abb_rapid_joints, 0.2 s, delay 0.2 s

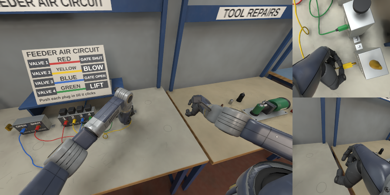R joints 95 87 -92 131 34 -54 101, 463 -321 202, 51 26 -82, 74 -62 26, 14, tips 17 26 106, 18 68 108, 7 43 74, -10 40 66, -21 39 60. L joints -9 65 -50 46 37 -90 150, 623 -57 39, 33 -57 -75, 13 -76 64, 0, tips 17 -37 106, 19 -54 107, 7 -45 63, -10 -43 56, -22 -42 51. Torso joints 589. Base. Camera 117 -24 601, 75 -20 -63, -25 -97 0
T_ROB_R: MoveAbsJ [95.3,86.7,-92.4,131.0,34.4,-53.5,100.6], vmax, fine, tool0;
T_ROB_R: g_MoveTo 14.3;
T_ROB_R: Set_thumb [17.4,26.2,106.1];
T_ROB_R: Set_index [17.6,67.7,107.8];
T_ROB_R: Set_middle [6.6,43.2,73.9];
T_ROB_R: Set_ring [-9.8,40.0,66.0];
T_ROB_R: Set_little [-21.5,39.2,59.5];
T_ROB_L: MoveAbsJ [-9.1,65.1,-49.7,46.4,36.9,-89.7,150.2], vmax, fine, tool0;
T_ROB_L: g_MoveTo 0.0;
T_ROB_L: Set_thumb [17.4,-37.3,105.9];
T_ROB_L: Set_index [19.5,-53.8,107.4];
T_ROB_L: Set_middle [6.7,-44.8,62.5];
T_ROB_L: Set_ring [-9.7,-42.5,56.1];
T_ROB_L: Set_little [-22.1,-42.1,50.8];
Set_torso [588.6];
Set_base [0.0,0.0,0.0];

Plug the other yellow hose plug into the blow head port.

T_ROB_R: g_MoveTo 14.7;
T_ROB_R: Set_thumb [17.4,26.3,106.3];
T_ROB_R: Set_index [17.3,67.3,107.6];
T_ROB_R: Set_middle [6.6,43.3,74.0];
T_ROB_R: Set_ring [-9.8,39.9,66.1];
T_ROB_R: Set_little [-21.2,39.1,59.7];
T_ROB_L: MoveAbsJ [-10.1,66.4,-49.2,42.9,37.0,-88.3,148.8], vmax, fine, tool0;
T_ROB_L: Set_thumb [17.7,-41.0,104.2];
T_ROB_L: Set_index [19.2,-50.5,105.7];
T_ROB_L: Set_middle [6.7,-44.8,63.2];
T_ROB_L: Set_ring [-9.9,-42.2,56.1];
T_ROB_L: Set_little [-21.8,-42.1,50.9];
Set_base [-0.1,-0.1,0.0];
